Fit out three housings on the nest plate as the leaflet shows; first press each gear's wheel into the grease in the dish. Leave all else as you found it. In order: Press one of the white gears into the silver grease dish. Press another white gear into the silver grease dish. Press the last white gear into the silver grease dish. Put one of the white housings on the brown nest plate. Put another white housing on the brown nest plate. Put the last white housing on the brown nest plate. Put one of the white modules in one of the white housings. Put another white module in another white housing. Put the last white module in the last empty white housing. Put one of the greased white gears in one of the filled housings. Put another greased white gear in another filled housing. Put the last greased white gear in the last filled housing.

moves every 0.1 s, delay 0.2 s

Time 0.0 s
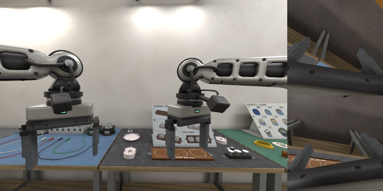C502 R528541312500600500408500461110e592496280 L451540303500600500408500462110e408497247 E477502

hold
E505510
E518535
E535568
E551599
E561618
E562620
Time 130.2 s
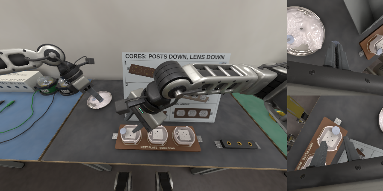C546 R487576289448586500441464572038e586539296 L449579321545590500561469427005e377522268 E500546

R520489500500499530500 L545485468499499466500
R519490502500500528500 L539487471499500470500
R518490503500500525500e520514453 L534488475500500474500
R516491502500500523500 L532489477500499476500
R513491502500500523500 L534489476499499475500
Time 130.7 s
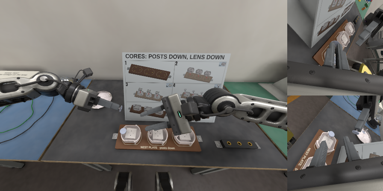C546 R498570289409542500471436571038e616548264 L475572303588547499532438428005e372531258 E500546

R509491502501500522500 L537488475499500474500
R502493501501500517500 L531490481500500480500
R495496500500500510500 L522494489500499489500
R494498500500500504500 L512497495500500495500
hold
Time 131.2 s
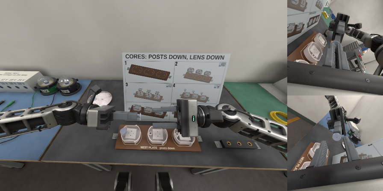C546 R504566289400504501498429571038e618560247 L493566291600504499503430429005e375547260 E500546

hold
R494502499 L500501500
R488502499
R487501500
R489500499
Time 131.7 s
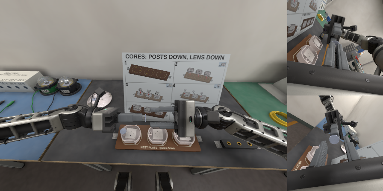C546 R502566289400500500500429571038e616563248 L496565289600500500500430429005e377551261 E500546

R493500500
R498500500
hold
hold
R500500500500500500462
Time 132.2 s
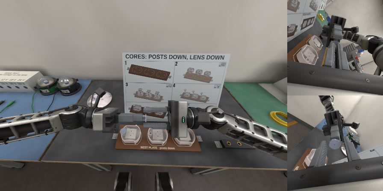C546 R497566289400500501500429571038e613565252 L496565289600500499500429429005e377551261 E500546

hold
hold
R500500500
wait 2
L500500500500500500514
hold
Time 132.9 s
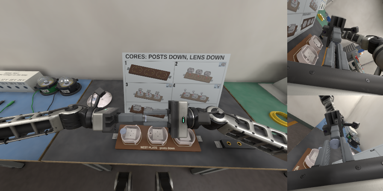C546 R497566289400500500500429571023e613565251 L496565289600500499500430429005e377551261 E500546

hold
hold
R501500500 L496500500
R503500500 L488500500e494491493
R505502500500500496500 L477502505500500504500
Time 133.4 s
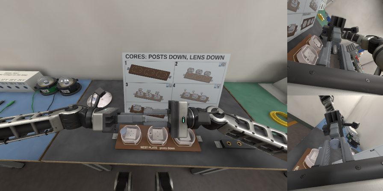C546 R497566289400500501500429571023e613565251 L496565289600500499500430429019e377551261 E500546

R506504499500500490500 L467505513500500512500
R505506498500500484500 L462509521500500519500
R502508499499500479500e507468520 L463512527501500523500
R500509499499500475500e502470525 L463513531501500527500
R501510499499500472500 L461514534500501530500
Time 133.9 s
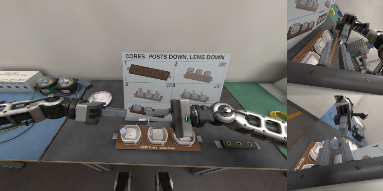C546 R499568289402518500487431571023e617557254 L480568296598521500514431429019e371539255 E500546

R502511499499500470500 L458514536500500532500
R502511500499501468500 L456515538500500533500
R503510501500502468500 L454514539501500534500
R504510501500502468500 L453513539501501534500
R505509499499501468500 L453513538500501534500
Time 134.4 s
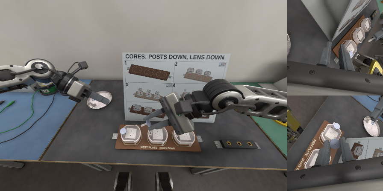C546 R500574288426567500453449572023e612544272 L457576316570571500549452428019e372528259 E500546

R505508499499501467500 L453513538500501534500e520482531
R506507499500501468500 L454512536500501533500
R506507498500501471500e451473529 L462514530500501528500
R505508498500501475500e456474521 L473518522500501520500
R503507499500500483500e469483511 L486518512500501511500
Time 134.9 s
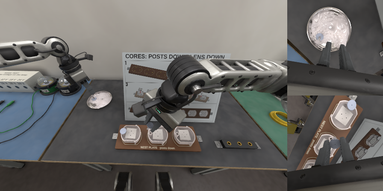C546 R503578288478597500434485573023e589533295 L431582337515599500568490427019e382520275 E500546

R501507500500500491500 L497516503500501505500
R501504500 L501510499
R500500500 L502502500
hold
hold
